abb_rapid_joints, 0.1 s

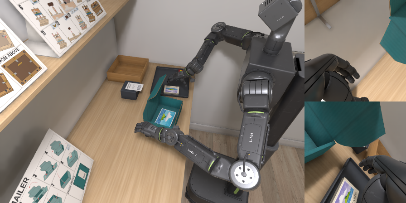R joints 81 45 -116 119 23 -65 84, 477 -147 918, 7 -15 -99, 97 22 4, 81, tips 13 -22 96, 17 101 97, 3 101 98, -11 102 95, -24 98 77. L joints -22 63 2 117 18 -19 43, 492 352 981, 52 -9 -85, -84 14 -53, 36, tips 13 -15 104, 18 -64 106, 4 -63 105, -11 -64 102, -23 -66 92. Torso joints 810. Base. Camera 212 898 1763, 28 -67 -69, -92 -40 1
T_ROB_R: MoveAbsJ [80.7,45.0,-115.6,119.0,22.6,-65.1,84.0], vmax, fine, tool0;
T_ROB_R: g_MoveTo 80.6;
T_ROB_R: Set_thumb [12.6,-22.2,96.2];
T_ROB_R: Set_index [17.5,100.7,97.3];
T_ROB_R: Set_middle [3.1,101.4,98.2];
T_ROB_R: Set_ring [-10.7,101.5,95.0];
T_ROB_R: Set_little [-23.9,98.4,77.4];
T_ROB_L: MoveAbsJ [-21.9,62.7,2.0,116.9,17.6,-19.2,43.2], vmax, fine, tool0;
T_ROB_L: g_MoveTo 36.4;
T_ROB_L: Set_thumb [13.0,-14.8,104.4];
T_ROB_L: Set_index [18.0,-64.0,105.7];
T_ROB_L: Set_middle [3.7,-63.5,105.1];
T_ROB_L: Set_ring [-10.5,-64.0,102.1];
T_ROB_L: Set_little [-23.5,-66.3,92.1];
Set_torso [810.5];
Set_base [0.0,0.0,0.0];

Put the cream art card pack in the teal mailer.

T_ROB_R: MoveAbsJ [82.9,49.7,-117.7,113.2,23.5,-55.4,76.6], vmax, fine, tool0;
T_ROB_R: Set_thumb [12.6,-22.3,96.2];
T_ROB_R: Set_index [17.5,100.6,97.4];
T_ROB_R: Set_middle [3.1,101.7,97.5];
T_ROB_R: Set_ring [-10.6,100.7,95.4];
T_ROB_R: Set_little [-23.9,98.8,77.8];
T_ROB_L: MoveAbsJ [-21.7,62.7,1.9,116.8,17.6,-19.3,43.1], vmax, fine, tool0;
T_ROB_L: g_MoveTo 36.5;
T_ROB_L: Set_thumb [13.1,-14.1,104.4];
T_ROB_L: Set_index [17.9,-63.9,104.9];
T_ROB_L: Set_ring [-10.5,-64.1,102.3];
T_ROB_L: Set_little [-23.0,-66.4,91.8];
Set_base [0.0,0.2,0.0];
